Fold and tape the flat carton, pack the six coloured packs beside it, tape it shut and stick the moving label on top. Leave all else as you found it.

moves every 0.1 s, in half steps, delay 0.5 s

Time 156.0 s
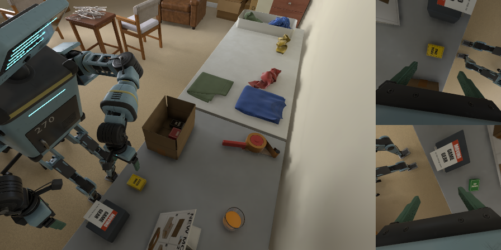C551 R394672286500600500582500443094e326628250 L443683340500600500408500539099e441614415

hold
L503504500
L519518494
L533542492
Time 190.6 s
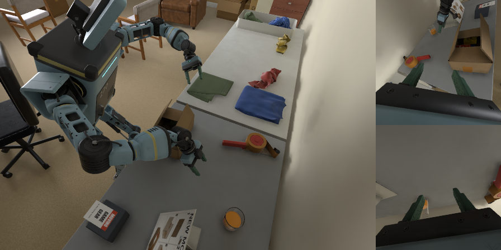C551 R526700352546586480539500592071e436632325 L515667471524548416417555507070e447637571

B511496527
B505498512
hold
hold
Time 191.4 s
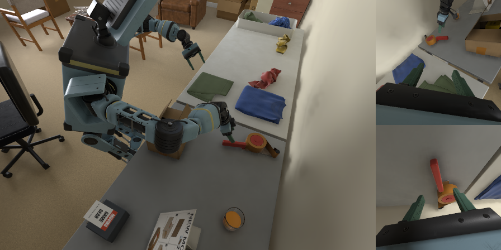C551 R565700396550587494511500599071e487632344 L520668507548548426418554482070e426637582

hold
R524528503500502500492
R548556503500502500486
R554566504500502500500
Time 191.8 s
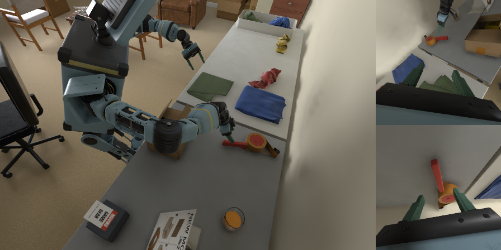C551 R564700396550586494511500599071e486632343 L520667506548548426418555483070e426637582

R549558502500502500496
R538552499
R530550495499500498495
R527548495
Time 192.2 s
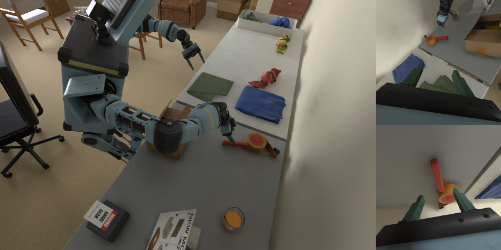C551 R566702396550586494511500599065e488633345 L520667506548548426418555483070e426637582

R526544496
R517526498
hold
hold
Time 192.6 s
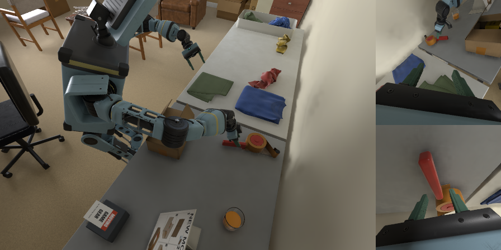C551 R577715397549587494512500599053e492642356 L520667506548548426418555483070e426637582

R499500498500500500460
R499500498500500500460
R500500500500500500460
R500500500500500500469
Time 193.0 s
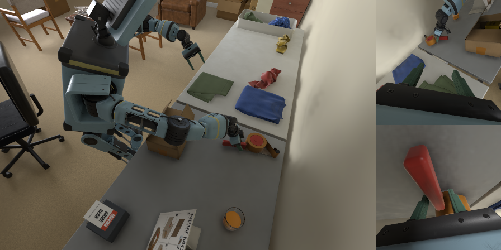C551 R582724396549587494512500599048e493648362 L520668506548548426418555483070e426637582

hold
hold
hold
hold
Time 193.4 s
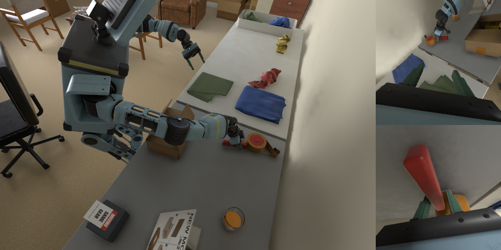C551 R582724396550587494512500599031e493648362 L520667506548548426418555483070e426637582

R500470500
R500440500503502500500e500462482 L500500497500500500508
R499424493511512498500e495456467 L501498489500500503500
R490432485521522497500e488466452 L502500477501500507520
R483444475533532498500e478476437 L507502465501500510500
R481444469543540497500e474480430 L510500457502500511510
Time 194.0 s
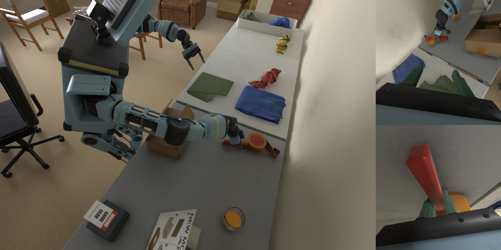C551 R582724396550587494512500599022e493648362 L520667506548548426418555483070e426637582

R478450466545544500500e470486431 L510502454502500511500
R480450467545542500500e465490435 L509502455502500511507
R481446469546544498500e465488438 L509500455500498513500
R480448467544544499500 L508500454502498514500
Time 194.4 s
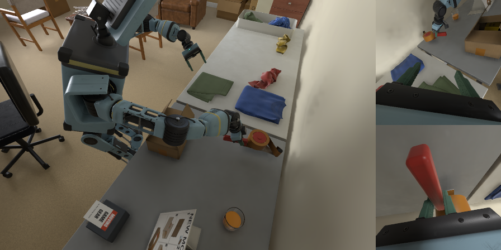C551 R580712394548588496521493598022e492641356 L520667504546549426417552483091e428636581

R480452467544542499500 L508502454503500513500
R481448466544542499500 L509498455502500511500
R480450465543542497500 L509502455500500513500
R480448465543542497500 L509500455500500513500e534482466
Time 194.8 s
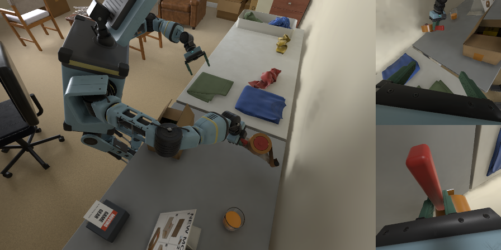C551 R576701387547588509550465579022e485637341 L523668494542554427412545483108e436633576

R480448465543542500500 L509500455502500511500
R481446466543542500500 L508500454502500511500
R481450466543542500500 L506504455500500513500
R481446463544542499500 L509498455500500513500
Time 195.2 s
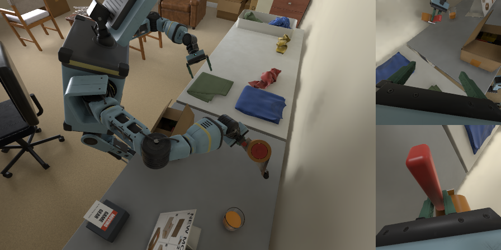C551 R572690380552583521571444543022e477636329 L525668484537559428409537483108e444630570

R481448463544544499500 L509498455502500511500
R480448462541544499500 L509500452502500511500
R480448465541542499500 L509500455502500511500e527490458
R480448462543542500500 L509500455500498513500e526488456
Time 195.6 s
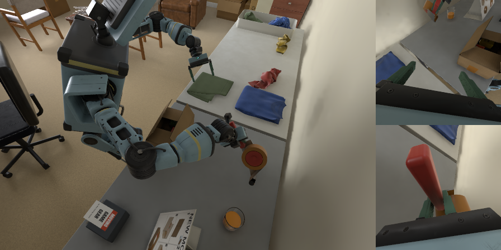C551 R567680372559575529579439498022e467635319 L527668474531562428405528483108e451627562

R480448462544542499500 L509500455500498513500e526492454
R482446460543542497500 L509498455502500511500
R482450460543544500500 L509500455502500511500
R480450462543542500500 L509500455502500511500
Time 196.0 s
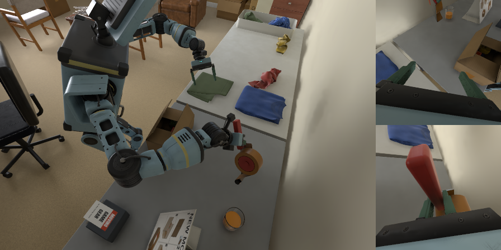C551 R563668365569566531571448453022e457634312 L529668464525566429403519483108e458626553

R479450460543542500500 L507502457500500513500
R480452462540540500500 L506500458500500513500
R488470476524526500500 L503500473
hold
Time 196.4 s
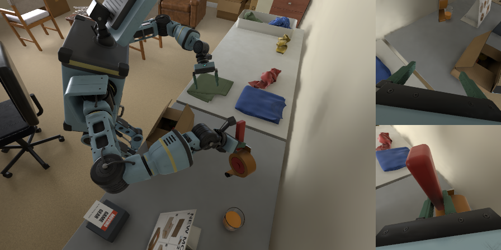C551 R559658356578557527550470419022e447633307 L532668454519568429402510483108e464624543

R501498502502500499500 L501500502
hold
hold
hold
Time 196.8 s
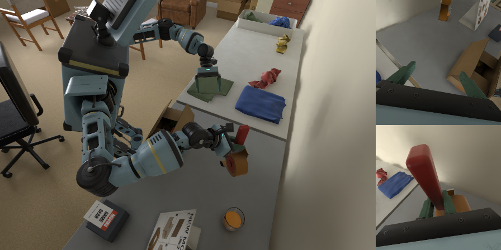C551 R555647347584551518521500402022e440632304 L533668445512570430401500483108e468625532

hold
B499501499
B498504496
B497508492
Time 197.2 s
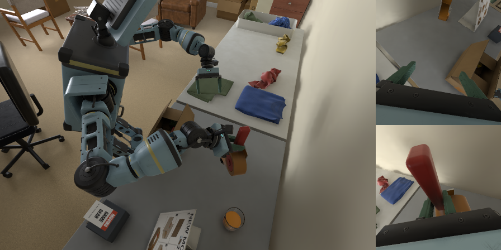C551 R555646347585550517517504402022e439632304 L534668444512570430401500483108e468625531

B496513487
B494517483
B493521479
B492525475
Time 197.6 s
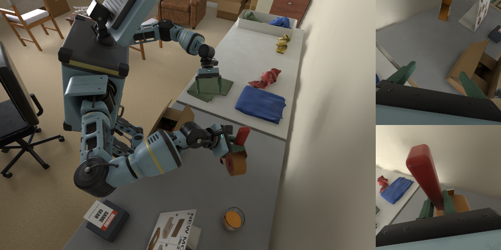C551 R555646346585550517517504402022e439632304 L534668443512571430401500483108e468625531

B491528472
B490530470
B489533467
B488535465
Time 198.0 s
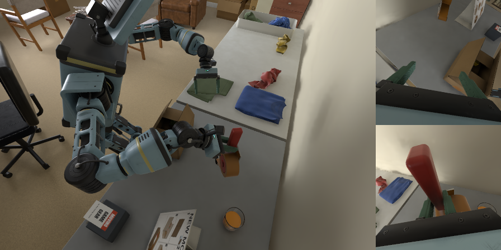C551 R547646345586550513513504401022e431632307 L530668443509571430401500488108e469625533

B487537463
B488538463
B488538462
B488538462
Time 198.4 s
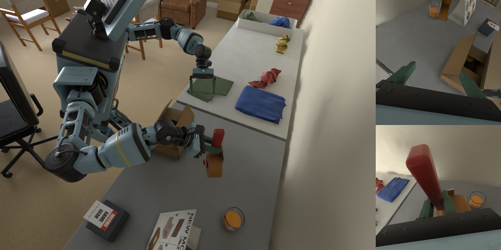C551 R532646343586550506504504400022e414632315 L524668442503571429400500496108e470625537

B487538462
B488537463
B488535464
B489533467
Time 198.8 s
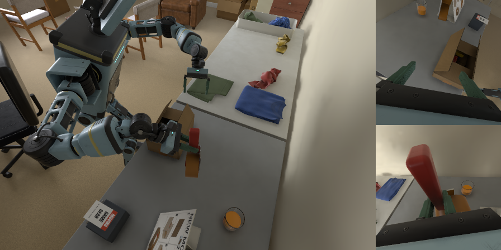C551 R511646343587550496493504400022e391632328 L514668442495571429400500507108e472625542

B490531469
B491528472
B492524475
B492521479
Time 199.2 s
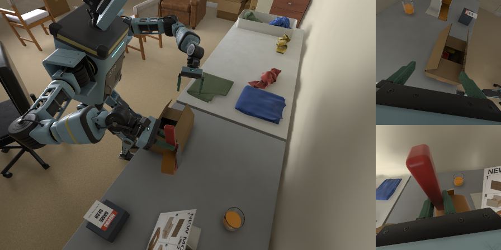C551 R491646344586550486482504402022e370632343 L505668443487570430402500519108e475625547

B494517483
B495513487
B497509491
B498505495
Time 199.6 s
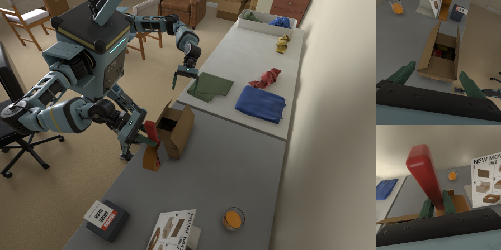C551 R475646348584550478473504404022e354632358 L498668444481570432404500528108e477625551

hold
hold
hold
hold
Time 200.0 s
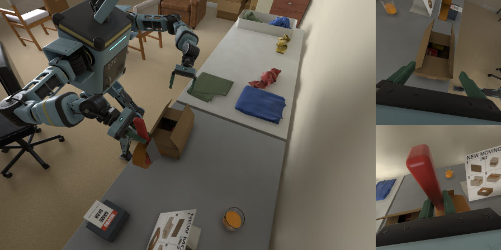C551 R467646350583550474468504405022e345632367 L494668445477570433405500532108e479625553

hold
R513508502500498500500 L489512457500498500500
R524520503498494501500 L478524413500494500500
R528530502498494501500 L475534400501494502500e467518407
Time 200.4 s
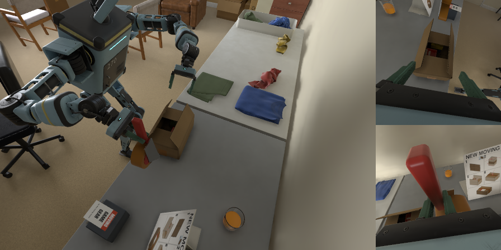C551 R466646350583550474468504405022e344632369 L494668445477571433406500533108e479625553

R525530507497496500500 L479538415500494500500
R518540524496498501500 L484550445
R513554539493498501500 L491562471500498500466
R510556539491500502500 L498554489
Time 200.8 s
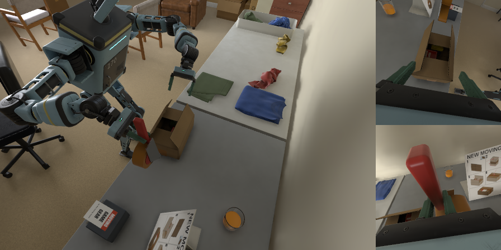C551 R468647351583550475469504405022e345632369 L492670439477571433405500532108e478626550

R510548533493500504500 L499540496500498500460
R508538528 L500544500500498500490
R504530520 L500558500500500500490e495528494
R503518513 L500562500500500500460e493530492
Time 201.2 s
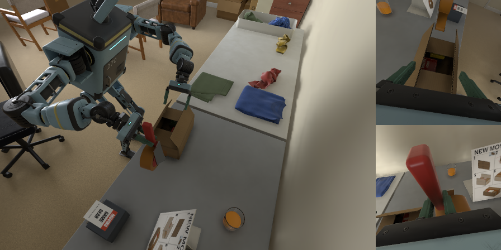C551 R472656353583550476471501404022e349633368 L489679424479571432404500529108e472632532

R502508509 L500560500502500499490
R502500506 L498556501
R502498506497500500500 L498550501
L498536501
